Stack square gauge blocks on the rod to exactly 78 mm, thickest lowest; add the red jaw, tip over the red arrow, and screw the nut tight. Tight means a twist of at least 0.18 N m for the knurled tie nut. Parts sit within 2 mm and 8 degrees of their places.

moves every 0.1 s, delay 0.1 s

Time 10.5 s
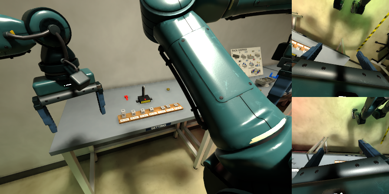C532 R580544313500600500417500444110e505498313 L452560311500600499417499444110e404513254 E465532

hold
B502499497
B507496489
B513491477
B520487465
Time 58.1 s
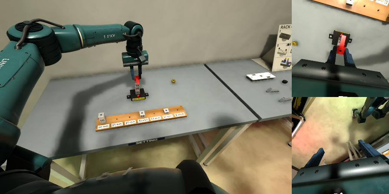C545 R617538214500600500405500531110e571493273 L485596376500600500402500482023e429533325 E518544

L500509500
L500505499
hold
L500500500
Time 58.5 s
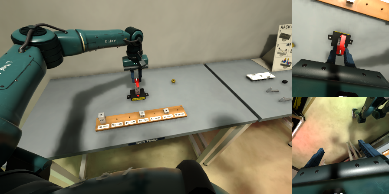C545 R617538214500600500405500531110e571493273 L485600376500600500402500482023e429534325 E518544

hold
L500500500500500500515
hold
hold
hold
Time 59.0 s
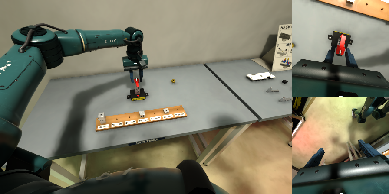C545 R617538214500600500405500531110e571493273 L485600376500600500402500482038e429534325 E518544

hold
hold
L500490500
L500480500
L500475500
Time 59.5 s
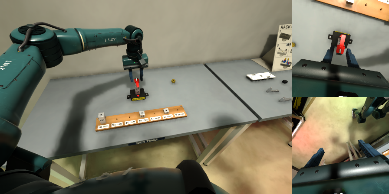C545 R617538214500600500405500531110e571493273 L485596376500600500402500482038e429532325 E518544

L500477500
L500486500
L500495500
hold
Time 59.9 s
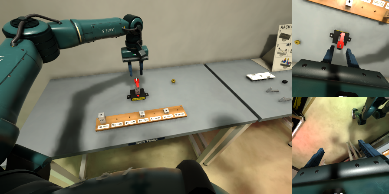C545 R617538214500600500405500531110e571493273 L485589376500600500402500482038e429530325 E518544

hold
B501499501
B506494504
B513488508
B520482511
B526477514
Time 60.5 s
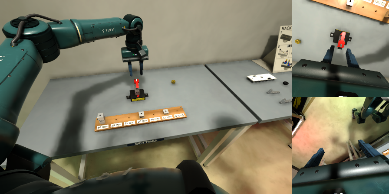C544 R617538214500600500405500531110e573493274 L485589376500600500402500482038e430530326 E518544

B531472517
B535469520
B537467522
B539466522
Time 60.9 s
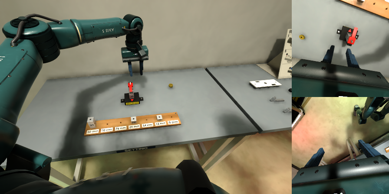C544 R617538214500600500405500531110e573493275 L485589376500600500402500482038e430530326 E518544

B539466522
B537467521
B534469520
B530473517
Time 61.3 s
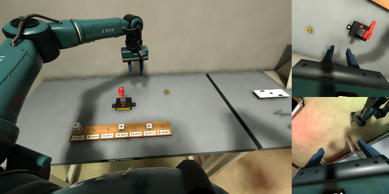C545 R617539214500600500405500531110e573493274 L485589376500600500402500482038e430530325 E518544

B526477514
B520482511
B513488508
B506494504
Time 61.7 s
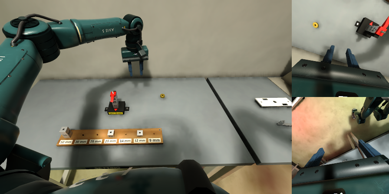C545 R617539214500600500405500531110e571493273 L485589376500600500402500482038e429530325 E518544

hold
hold
hold
hold
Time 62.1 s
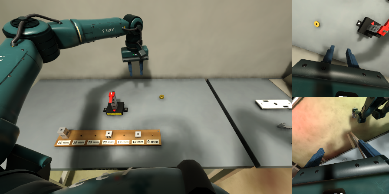C545 R617538214500600500405500531110e571493273 L485589376500600500402500482038e429530325 E518544

L506505500500493500500
L512511499500485500500
L519516498500477500500
L523519498500472500500
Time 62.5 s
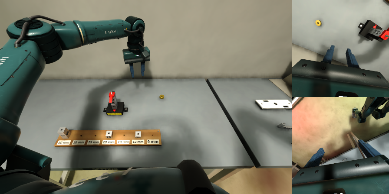C545 R617538214500600500405500531110e571493273 L488592375500600500405500468038e433531326 E518544

L525521498500470500500
L525521498500470500500
L524521497500470500500
L524521497500469499500
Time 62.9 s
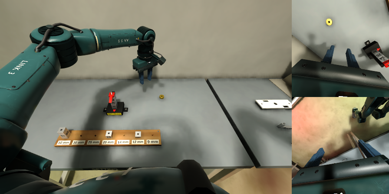C545 R617538214500600500405500531110e571493273 L499601374500600500429500430038e443536326 E518544

L524521498500469499500
L525520498500470500500
L525520497500470500500
L525518498500470500500
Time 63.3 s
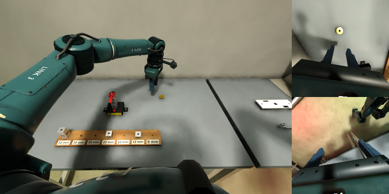C545 R617538214500600500405500531110e571493273 L509610373500600500467500406038e454541326 E518544

L521515498500475500500
L517511498500481500500
L509506499501490500500
L503502500
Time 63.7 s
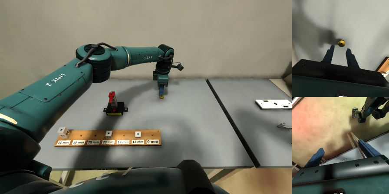C545 R617538214500600500405500531110e571493273 L518616372500600500500500400038e463545324 E518544

L500500501500500499500
hold
L499500500500500500500
hold
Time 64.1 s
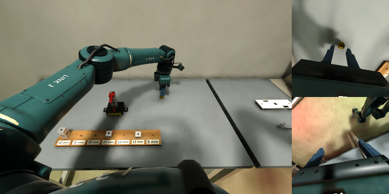C545 R617538214500600500405500531110e571493273 L518616372500600500501500400038e462545324 E518544

L500500500
hold
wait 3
L501504499
L502509498
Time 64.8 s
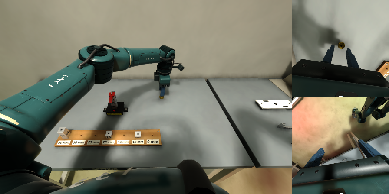C545 R617538214500600500405500531110e571493273 L518617372500600500501500400038e463545324 E518544

L501514498
L501517499
L501515500
L501512499
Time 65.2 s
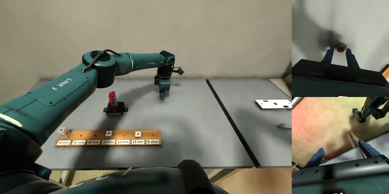C545 R617538214500600500405500531110e571493273 L519624371500600500501500400038e464549323 E518544

L500506500
hold
hold
L500500500500500500462
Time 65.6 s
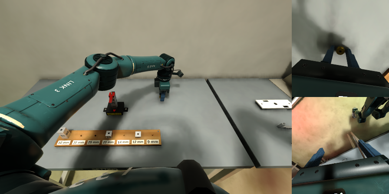C545 R617538214500600500405500531110e571493273 L519625371500600500501500400038e465550323 E518544

hold
hold
hold
hold
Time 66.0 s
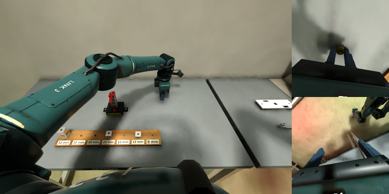C545 R617538214500600500405500531110e571493273 L519625371500600500501500400024e465550323 E518544

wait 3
L499490499
L495480498500497500500
L481474494500486500500
L467474489500475500500e451471510
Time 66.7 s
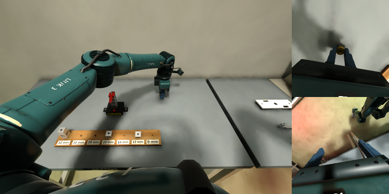C545 R617539214500600500405500531110e571493273 L517619371500600500505500400024e457545325 E518544

L459474486499469499500
L458474484499467499500
L457474484499467500500
L457475484499468500500
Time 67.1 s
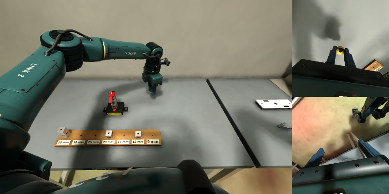C545 R617538214500600500405500531110e571493272 L497607364501600501554501416024e434533326 E518544

L457475485499468500500
L457475485499467500500
L457474485499467500500
L457475485499467500500
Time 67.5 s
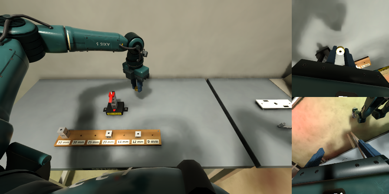C545 R617538214500600500405500531110e571493273 L481597358501600501584500445024e414526320 E518544

L456477485499467501500
L457480485499469501500e463491477
L465486488499475500500e471493480
L474493491499481500500e479499485
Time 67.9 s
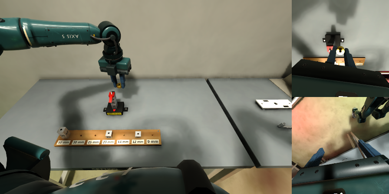C545 R617538214500600500405500531110e571493273 L463588352500600501599500488024e399523311 E518544

L486499495499490500500
L495500499500497500500
hold
hold
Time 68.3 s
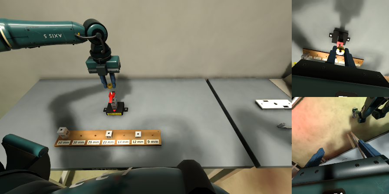C545 R617538214500600500405500531110e571493273 L458587350500600500600500501024e395523309 E518544

hold
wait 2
L500506500
L499512499
L499514499
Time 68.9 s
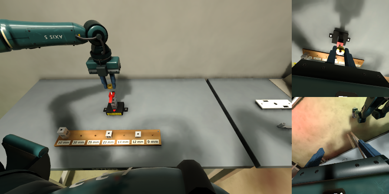C545 R617538214500600500405500531110e571493273 L458590350500600500600500501024e395524309 E518544

L499512500
L500509500
L500506500
hold
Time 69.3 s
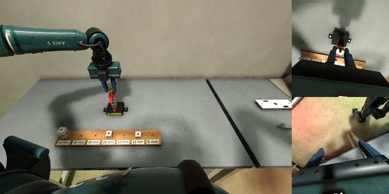C545 R617538214500600500405500531110e571493273 L458594350500600500600500501024e395526309 E518544

L500501500
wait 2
L500502500
L500504500
L500505500
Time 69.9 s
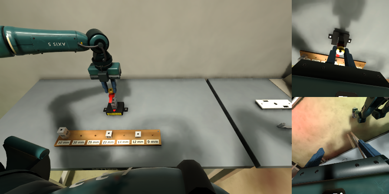C545 R617538214500600500405500531110e571493273 L458595350500600500600500501024e395526309 E518544

L500504500
hold
hold
L501502501500525500500
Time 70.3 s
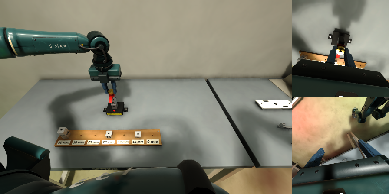C545 R617538214500600500405500531110e571493273 L458596350500600500600500501024e396526310 E518544

L501502501500549500500
L501502501501559500500e500500500
L501502501501560500500
L501502501501560500500
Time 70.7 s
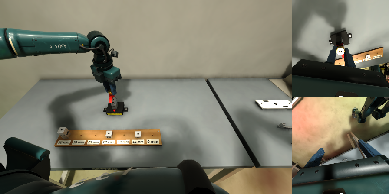C544 R617538214500600500405500531110e571493273 L458596350500600500571500430024e396527310 E518544

L501502501501560500500
L501502500501560500500e500501500
L501502500501560500500
L501502500501560500500
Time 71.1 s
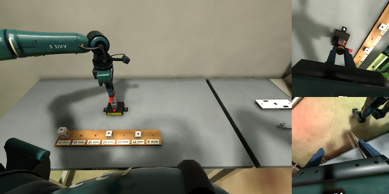C545 R617538214500600500405500531110e571493273 L458596350500600500491500400024e395528310 E518544

L501502500501560500500
L501502500501560500500e501501501
L501502500501560500500
L501502500501560500500
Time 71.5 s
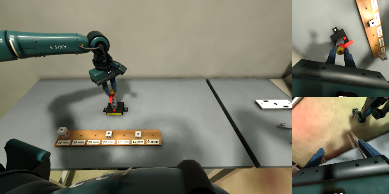C545 R617538214500600500405500531110e571493273 L458596350500600500418500443024e395529310 E518544

L501502500501560500500
L500502500501560500500e500501500
L500502500500559500500
L500502500500559501500
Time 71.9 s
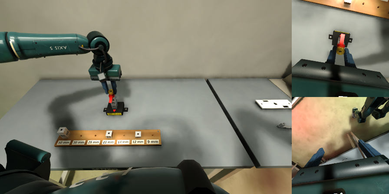C545 R617539214500600500405500531110e571493273 L458596350500600500404500527024e395530310 E518544

L500502500501556501500e500501500
L500502500500536500500
L500502500500514500500
hold
